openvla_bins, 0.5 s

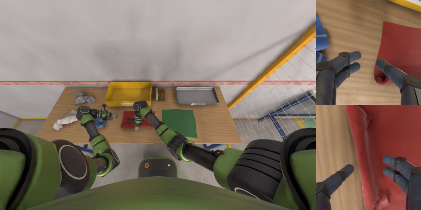R -175 159 872, -26 39 89, 4 -91 41, 51, tips 0 -35 145, 12 33 147, -12 33 147. L -368 104 875, 17 28 94, 98 -18 -12, 26, tips 0 22 146, 12 -21 147, -12 -21 147. Base. Head 0 58. Camera 882, 0 -53 -85

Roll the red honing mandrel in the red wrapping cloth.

128 137 140 126 129 125 104 128 128 128 128 128 128 128 128 128 128 128 128 128 128 128 52 128 128 128 128 128 128 128 128 128 128 128 128 128 128
